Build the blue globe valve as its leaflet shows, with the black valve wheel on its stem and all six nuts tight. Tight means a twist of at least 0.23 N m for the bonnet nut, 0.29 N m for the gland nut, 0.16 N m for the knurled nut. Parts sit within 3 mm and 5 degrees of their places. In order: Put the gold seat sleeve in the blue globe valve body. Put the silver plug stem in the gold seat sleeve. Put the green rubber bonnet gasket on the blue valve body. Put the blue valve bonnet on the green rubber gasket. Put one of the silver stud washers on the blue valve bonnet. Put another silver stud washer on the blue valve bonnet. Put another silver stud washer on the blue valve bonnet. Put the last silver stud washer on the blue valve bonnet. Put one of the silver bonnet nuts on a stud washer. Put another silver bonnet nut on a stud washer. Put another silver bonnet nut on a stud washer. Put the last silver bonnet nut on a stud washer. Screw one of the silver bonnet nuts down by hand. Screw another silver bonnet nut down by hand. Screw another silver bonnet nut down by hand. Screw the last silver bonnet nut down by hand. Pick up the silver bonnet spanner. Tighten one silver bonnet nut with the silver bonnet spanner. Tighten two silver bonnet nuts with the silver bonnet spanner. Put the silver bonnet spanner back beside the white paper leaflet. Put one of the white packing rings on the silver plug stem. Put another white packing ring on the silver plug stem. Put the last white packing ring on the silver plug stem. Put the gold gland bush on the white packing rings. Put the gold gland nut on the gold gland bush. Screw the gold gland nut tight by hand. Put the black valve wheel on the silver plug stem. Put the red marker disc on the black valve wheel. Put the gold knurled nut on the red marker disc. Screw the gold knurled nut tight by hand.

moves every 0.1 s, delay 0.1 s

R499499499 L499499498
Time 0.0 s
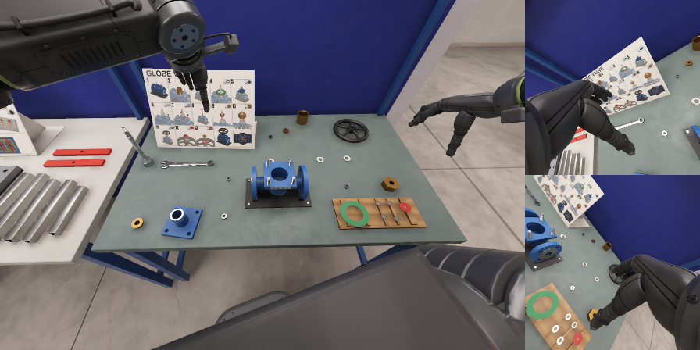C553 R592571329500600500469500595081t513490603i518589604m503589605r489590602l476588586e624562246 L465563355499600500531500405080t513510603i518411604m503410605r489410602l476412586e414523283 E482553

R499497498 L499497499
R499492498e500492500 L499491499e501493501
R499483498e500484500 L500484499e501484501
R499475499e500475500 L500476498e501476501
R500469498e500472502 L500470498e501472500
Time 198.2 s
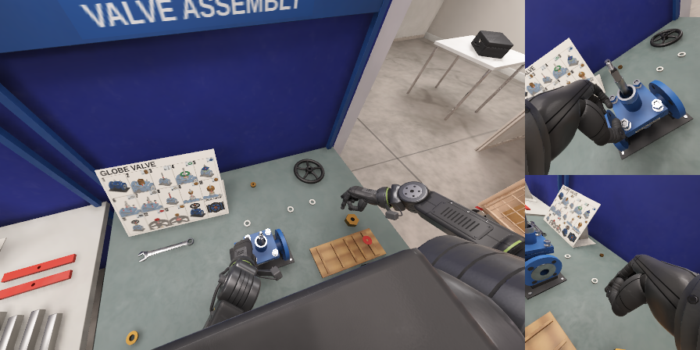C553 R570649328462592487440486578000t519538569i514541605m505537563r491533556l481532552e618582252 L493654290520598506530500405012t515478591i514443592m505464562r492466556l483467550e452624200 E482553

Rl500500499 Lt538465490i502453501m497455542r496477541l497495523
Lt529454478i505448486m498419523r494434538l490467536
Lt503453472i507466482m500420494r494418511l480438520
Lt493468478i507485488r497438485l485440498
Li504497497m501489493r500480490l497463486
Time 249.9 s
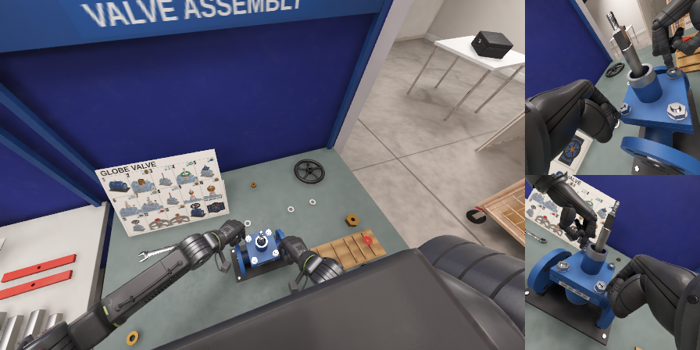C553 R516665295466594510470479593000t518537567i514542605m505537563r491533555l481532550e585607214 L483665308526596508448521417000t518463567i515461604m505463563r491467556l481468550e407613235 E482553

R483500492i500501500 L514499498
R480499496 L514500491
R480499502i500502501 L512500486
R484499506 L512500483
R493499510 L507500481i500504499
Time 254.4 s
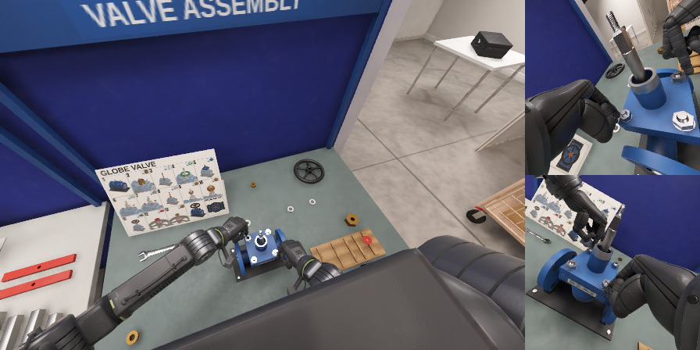C553 R513665292466594510470479593000t518537567i515538604m505537563r491533555l481532550e581607212 L486665310526596509448521417000t518463567i515459605m505463563r491467556l481468550e409614238 E482553

R484499506i499505502e489510507 L512500483
R493499510i499502501 L507500481i500504499
R502499511 L500500481i501508498
R510500509 L492499490
R515500505 L485499499i500505498
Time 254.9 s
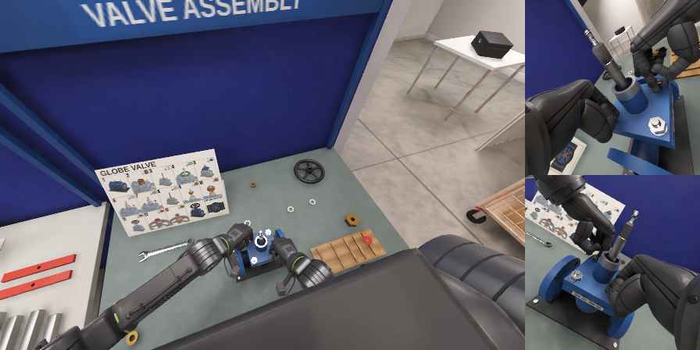C553 R508665295466594510470479593000t518537567i514540605m505537563r491533555l481532550e577611214 L490665304526596509448521417000t518463567i514457605m505463563r491467556l481468550e410616232 E482553

R518500502 L483500508i500501500
R520500498 L485500513i500498501
R519500493i501494498 L491500516
R514499488i501493498 L495499516
R508499489i501493498 L498499510
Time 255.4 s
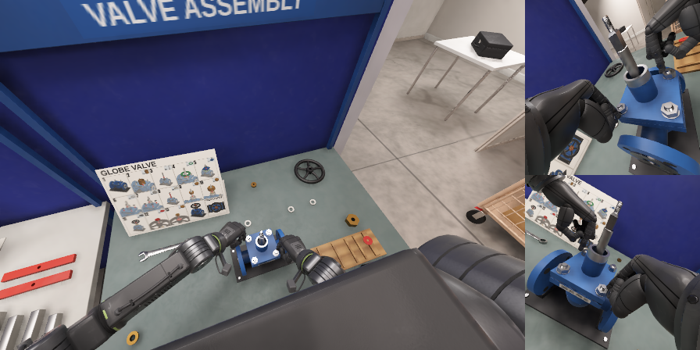C553 R515665296466594510470479593000t518537567i514545606m505537563r491533555l481532550e584608215 L484666307526596508448521417000t518463567i515460604m505463563r491467556l481468550e407613234 E482553

Ri500498500 L499499504
Ri500501500 L499499501
hold
hold
Ri500501501
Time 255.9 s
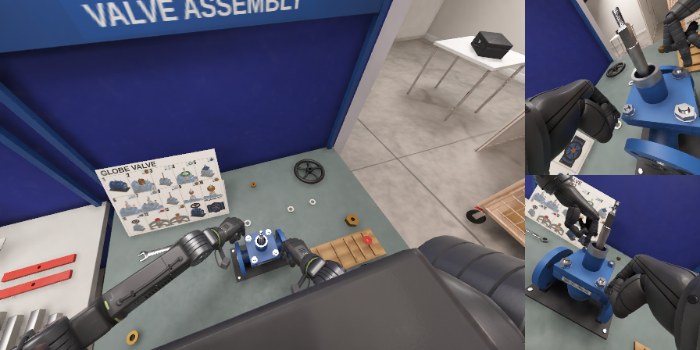C553 R517665294466594510470479593000t518537567i515538604m505537563r491533555l481532550e585606214 L483665310526596509448521417000t518463567i515460605m505463563r491467556l481468550e407612237 E482553

hold
R501498498 L500499499
R506488496500499500500i500501500 L500494499
R515478492499498500500 L501489499
R531472487498495501500 L501486499
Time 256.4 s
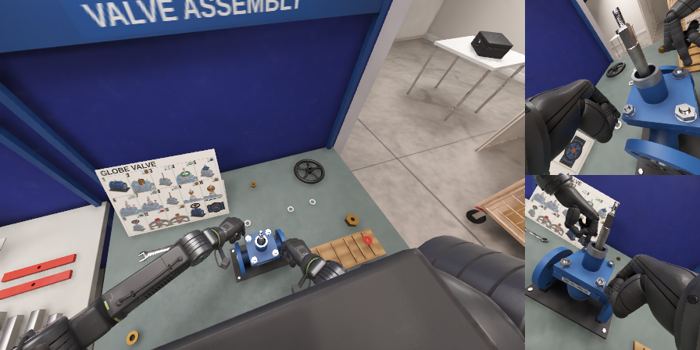C553 R517664293466594510470479593000t518537567i515539604m505537563r491533555l481532550e586605213 L483665310526596509448521417000t518463567i515460605m505463563r491467556l481468550e407612237 E482553

R545472485498492501500 L501487499
R554473492497489502500 L501491499
R554474502497489502500 L501495499
R544478511497490501500e540453529
R532483514498493500500e508481499
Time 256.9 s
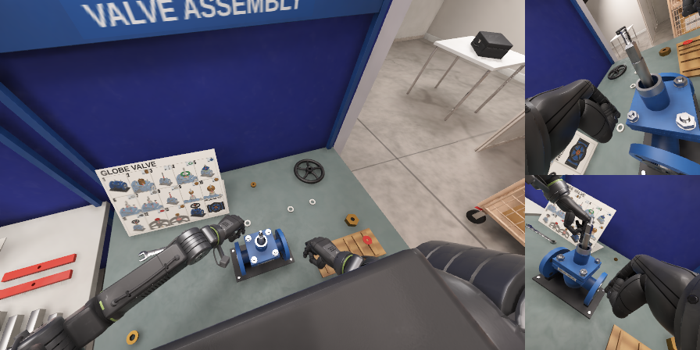C553 R536652290464593503459482590000t518537567i515540604m505537563r491533555l481532550e611584222 L483660310526596509448521417000t518463567i515460605m505463563r491467556l481468550e405612237 E482553

R523486513499495500500e492499482
R520486511499495501500e492503484
R522485512499494501500e497500494
R532482521498492501500e503498505
R542478529497490501500e502504509
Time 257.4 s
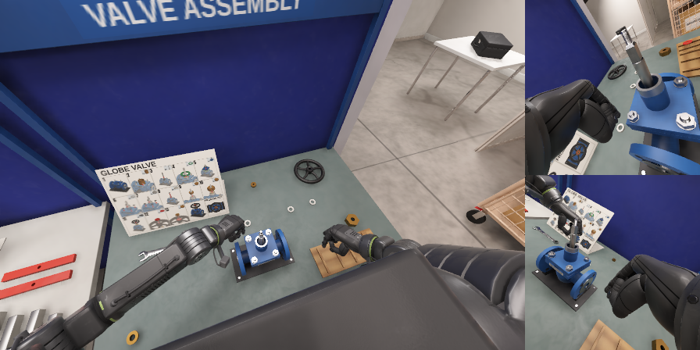C553 R548645295463593496451484586000t518537567i515540604m505537563r491533555l481532550e613579221 L483660310526596509448521417000t518463567i515460605m505463563r491467556l481468550e406612237 E482553

R547474535497490502500e498516512
R548471535498491502500e494525514
R548471534e492529517
R548471532500497501500e496521522
R548472532e504509528
